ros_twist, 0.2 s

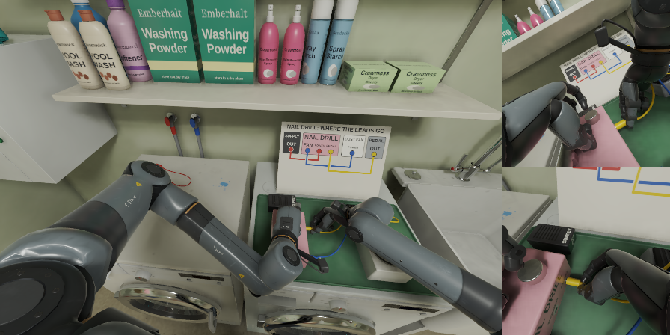R 535 -75 23, -36 45 -82, 93 10 -35, 0, tips 22 40 123, 24 56 122, 6 44 75, -13 41 67. L 493 1 98, 51 -10 -86, -86 -18 -49, 15, tips 17 -25 106, 26 -68 109, 6 -44 75, -13 -40 67. Base. Camera 129 26 628, 71 23 -66, 31 -95 0

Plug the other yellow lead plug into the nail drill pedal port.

right_twist: {linear: {x: -0.006, y: 0.010, z: 0.000}, angular: {x: -0.04, y: -0.01, z: -0.05}}
right_gripper: {position: 0.000}
right_thumb: {thumb_x: -0.033, thumb_y: -0.080, thumb_z: 0.041}
right_index: {index_x: 0.000, index_y: 0.000, index_z: 0.000}
right_middle: {middle_x: 0.000, middle_y: 0.000, middle_z: 0.000}
right_ring: {ring_x: 0.000, ring_y: 0.000, ring_z: 0.000}
left_twist: {linear: {x: 0.000, y: 0.000, z: 0.000}, angular: {x: 0.00, y: 0.00, z: 0.00}}
left_gripper: {position: 0.024}
left_thumb: {thumb_x: 0.000, thumb_y: 0.000, thumb_z: 0.000}
left_index: {index_x: 0.000, index_y: 0.000, index_z: 0.000}
left_middle: {middle_x: 0.000, middle_y: 0.000, middle_z: 0.000}
left_ring: {ring_x: 0.000, ring_y: 0.000, ring_z: 0.000}
cmd_vel: {linear: {x: 0.000, y: 0.000}, angular: {z: 0.00}}
